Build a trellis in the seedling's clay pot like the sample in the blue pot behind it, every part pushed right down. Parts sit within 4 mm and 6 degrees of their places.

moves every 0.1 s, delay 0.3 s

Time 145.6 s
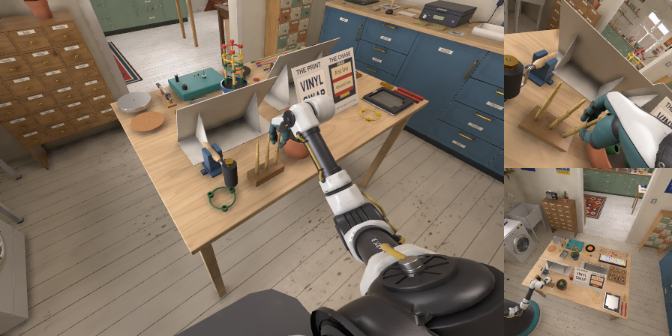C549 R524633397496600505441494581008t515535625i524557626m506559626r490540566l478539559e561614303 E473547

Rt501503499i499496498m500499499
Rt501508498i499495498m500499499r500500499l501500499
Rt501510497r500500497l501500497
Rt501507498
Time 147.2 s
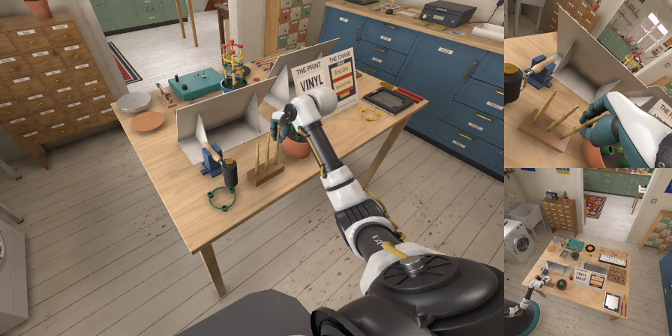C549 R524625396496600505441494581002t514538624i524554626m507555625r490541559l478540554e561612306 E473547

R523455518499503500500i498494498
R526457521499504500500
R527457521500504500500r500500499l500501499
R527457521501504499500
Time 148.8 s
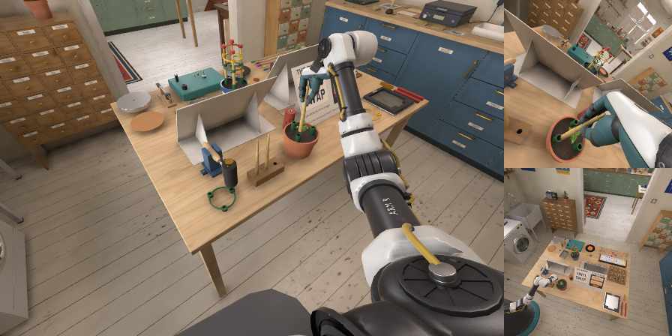C549 R546601414497600505450495587002t514538625i524554626m507555625r490542558l478541553e562591321 E473547

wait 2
R500500498
R500501497499500501500
R500503496499500502500
R500502497499500503500
R500501497
R500499498
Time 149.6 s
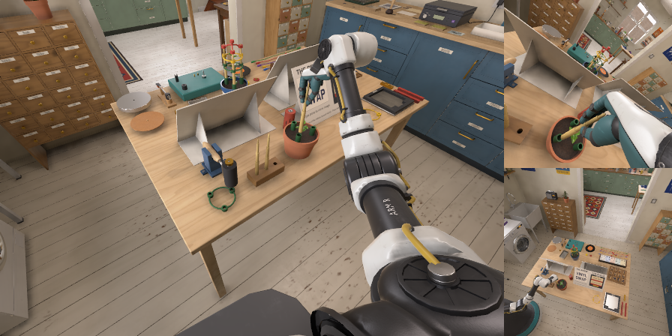C549 R546602414496600504450495587002t514538625i524554626m507555625r490542558l478541553e563591321 E473547

hold
hold
hold
hold
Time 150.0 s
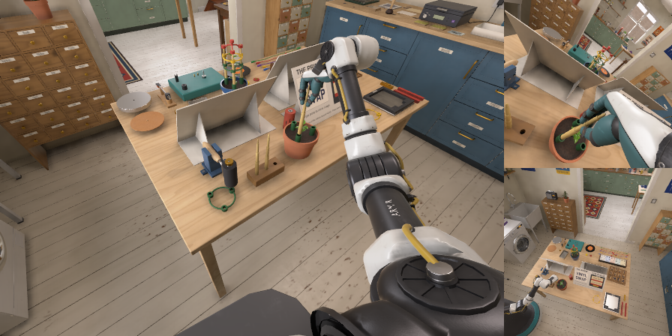C549 R547603414494600503450494587002t514538625i524554626m507555625r490542558l478541553e564591321 E473547

hold
R499499498
R499500498
R499501498
R500501498
R500503498
R500505498
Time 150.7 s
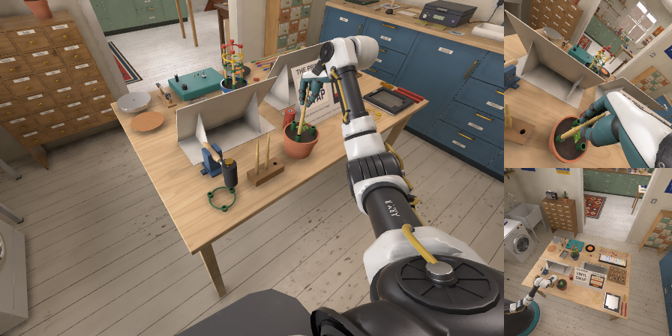C549 R546604414494600503450494587002t514538625i524554626m507555625r490542558l478541553e564592320 E473547

R499504498
hold
hold
hold
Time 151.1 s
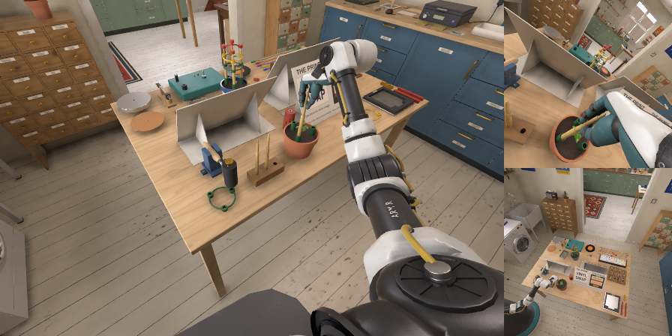C549 R547606414494600503450494587002t514538625i524554626m507555625r490542558l478541553e564593320 E473547

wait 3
R500503498
R500508499
R500512499499500500500
R500512499
R499511499
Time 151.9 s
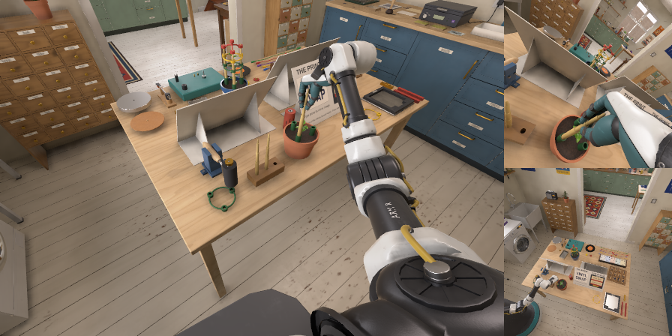C549 R547607414494600503450494587002t514538625i524554626m507555625r490542558l478541553e564593319 E473547

R500509498
R500504498
hold
hold
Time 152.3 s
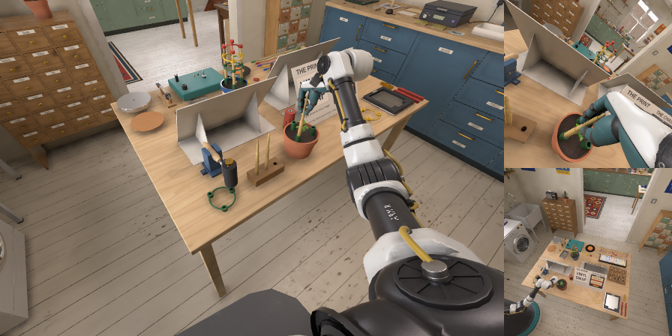C549 R547613414494600502450495587002t514538625i524554626m507555625r490542558l478541553e564595318 E473547

hold
Rt501504499i500497499m500499500
R499496498t501500500i500499500m500499500
R499490498t500498500i500502500m500502500
R499482499t500496500i500504500m500504500
R500473499t500490500i500513500m500511500r500500502l500500501
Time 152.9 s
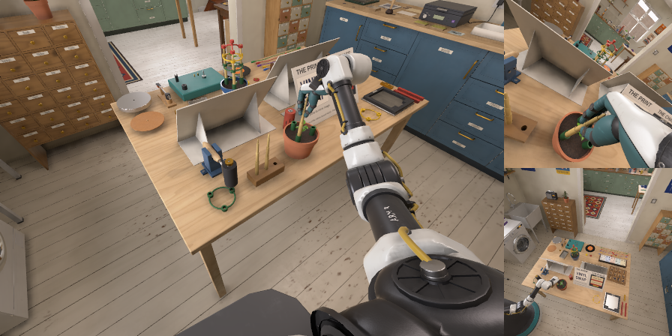C549 R547614414494600502450495587002t514537625i525555626m507555625r490542558l478541553e564595318 E473547

R500469498t500487500i499517500m500515500r500498503
R500466498t500492500i499510499m500510500r500497504l501498503
R499467498i499503499m500504500r500498504l501498504
R498465498i500499499r500500502l500499502
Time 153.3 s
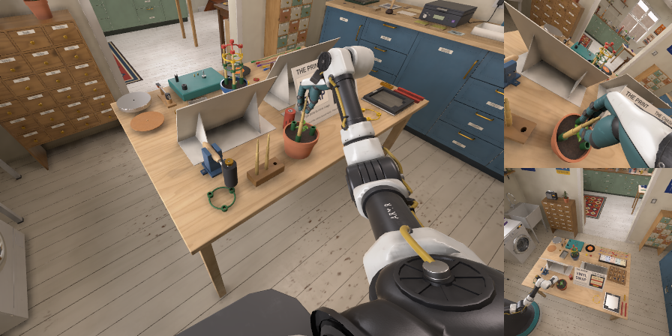C549 R547607414494600502450495587018t515530625i525564626m507563625r490542559l478541553e563592320 E473547

R495467495i500499500r500500502l500500502
R482476485500497500500r500500502
R468491474501494499500l501499502
R458506467501493499500l500500502
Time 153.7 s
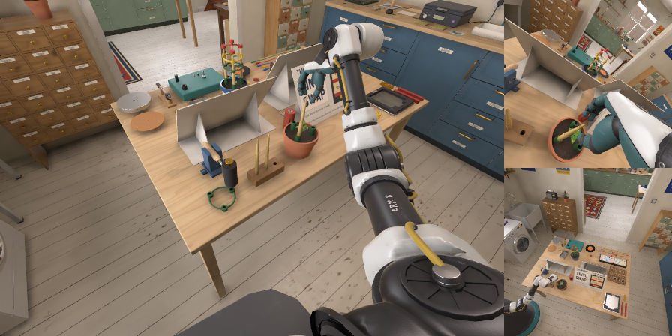C549 R546594414494600502451495587030t515524625i524570625m507570625r490540563l478539556e561586324 E473547

R455514465501493499500r500501501l500500502
R454518465501492499500
R456519467501492499500
R463525471500493499500
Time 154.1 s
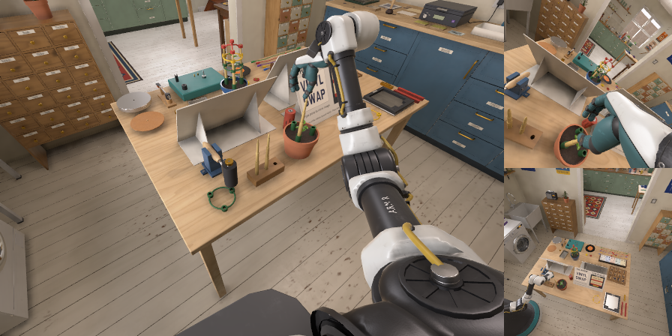C549 R534592404495600503444494583030t515524625i524569625m507570625r490540565l478539559e560595320 E473547

R471530477500495499500
R483528486500497500500
R492522494
R498512498
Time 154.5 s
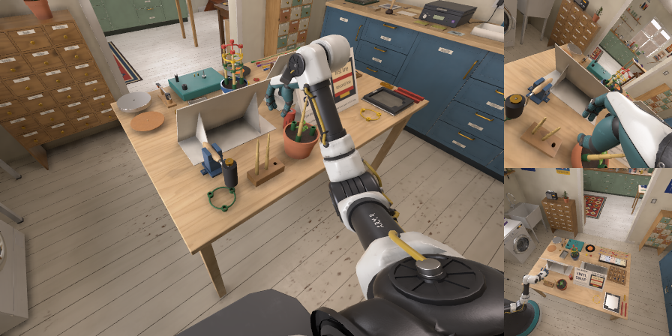C549 R518601392496600504436495577030t515524625i524569625m507570625r490540566l478539560e555606314 E473547

hold
hold
hold
hold
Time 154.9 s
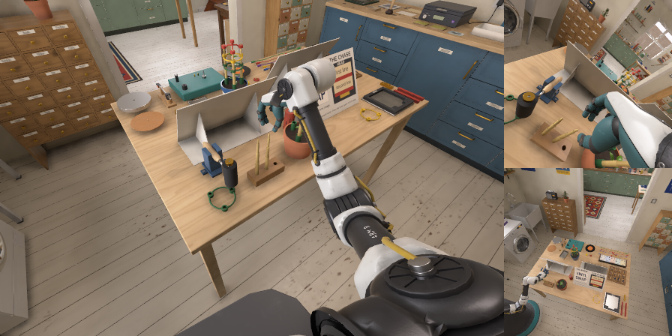C549 R515610390496600504435494576030t515524625i524569625m507570625r490540566l478539560e555610310 E473547

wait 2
R501506498t501504499i500499500m500499500
R501516498t501508498i500496499m500497499r500500498l501500498
R501530498t500502500i500499500m499500500r499500500l501500500
R500537499501499500500t500504500i500498500m500498500r500500499l500500499
R500539499t500504499i500498500m500498500r500500497l500500497
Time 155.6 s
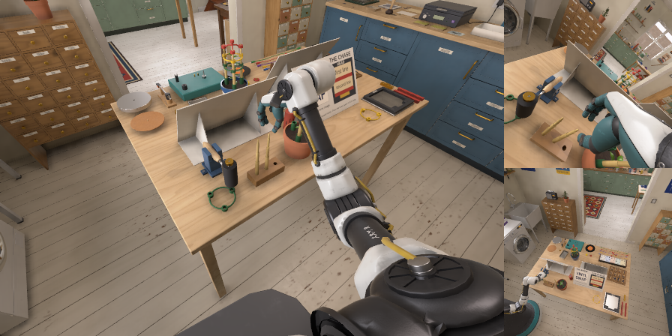C549 R515611390496600504435494576027t515526624i524569625m507569625r490540566l478539560e556611309 E473547

R499535499t500501500i500499500m500499500r500500501l500500501
R499527498t500497500m500499500
R499520498t500496501r500500502l500500502
R500509499r500500501
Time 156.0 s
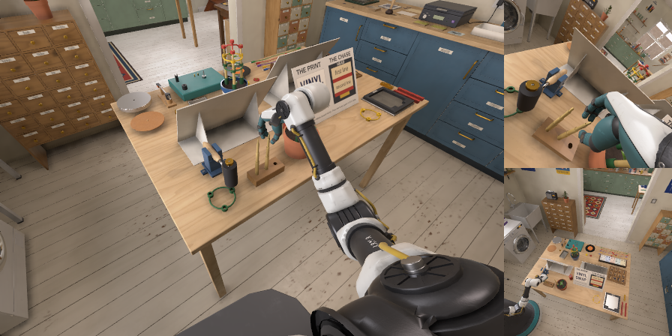C549 R515626390496600504434494575019t515532623i524566625m506567625r490540563l479539557e557616303 E473547

R500502499
hold
hold
Rt500505500i500495500m500496500
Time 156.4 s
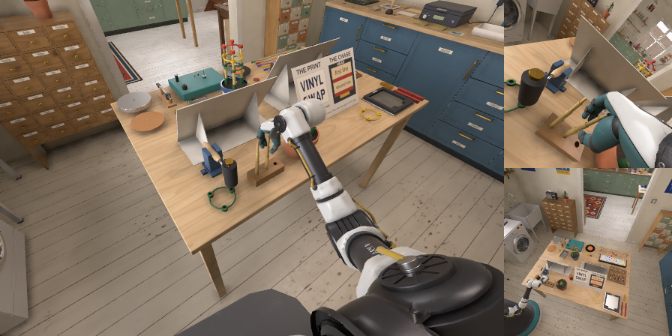C549 R515634390496600505434494575023t515528624i524566625m506566625r490540566l478539560e557618301 E473547

hold
Rt500505500i500495500m500496500
Rt500504500i500495500m500496500
Rt500504500i500495500m500496500
Rt500504500i500495500m500496500
